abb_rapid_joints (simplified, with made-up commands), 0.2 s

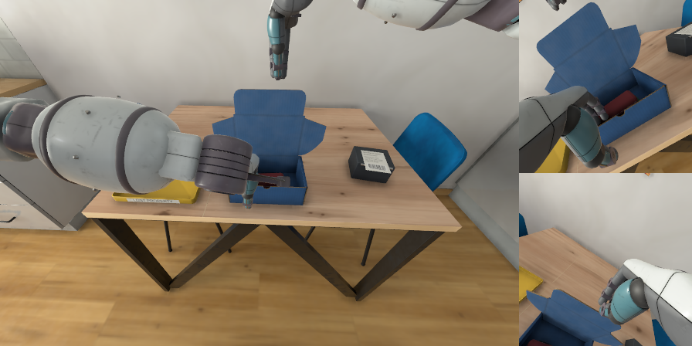R joints 141 30 -81 97 71 -90 65, 802 -3 1114, 0 0 -100, 100 2 0, 0, tips 21 50 153, 30 65 155, 6 63 154. L joints -49 137 78 135 43 -86 99, 628 61 842, 11 0 -99, -99 -3 -11, 62, tips 22 -17 153, 30 -99 155, 5 -99 154. Torso joints 289. Base. Head 4 42. Camera 259 7 1245, 74 5 -67, 7 -100 0
T_ROB_R: MoveAbsJ [140.8,29.6,-80.5,97.2,71.3,-90.0,65.2], v10, fine, tool0;
T_ROB_R: g_MoveTo 0.0;
T_ROB_R: Set_thumb [21.1,50.0,152.5];
T_ROB_R: Set_index [30.2,64.7,154.5];
T_ROB_R: Set_middle [6.2,63.0,154.3];
T_ROB_L: MoveAbsJ [-49.3,136.6,77.7,135.4,43.1,-85.9,98.6], v10, fine, tool0;
T_ROB_L: g_MoveTo 61.9;
T_ROB_L: Set_thumb [21.6,-16.6,153.1];
T_ROB_L: Set_index [29.6,-99.2,154.6];
T_ROB_L: Set_middle [5.4,-98.7,154.1];
Set_torso [288.7];
Set_base [0.0,0.0,0.0];
Set_head [3.9,41.9];

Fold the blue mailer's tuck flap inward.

T_ROB_R: MoveAbsJ [141.0,29.4,-80.5,97.1,71.0,-89.8,65.3], v20, fine, tool0;
T_ROB_R: g_MoveTo 0.5;
T_ROB_R: Set_thumb [22.0,52.2,151.9];
T_ROB_R: Set_index [29.8,62.2,154.0];
T_ROB_R: Set_middle [6.2,62.9,154.3];
T_ROB_L: MoveAbsJ [-49.2,136.7,76.8,136.4,42.7,-86.4,99.8], v80, fine, tool0;
T_ROB_L: g_MoveTo 61.8;
T_ROB_L: Set_thumb [21.4,-16.8,153.1];
T_ROB_L: Set_index [29.5,-100.0,154.6];
T_ROB_L: Set_middle [5.4,-98.0,154.1];
Set_torso [287.3];
Set_base [0.1,-0.1,0.0];
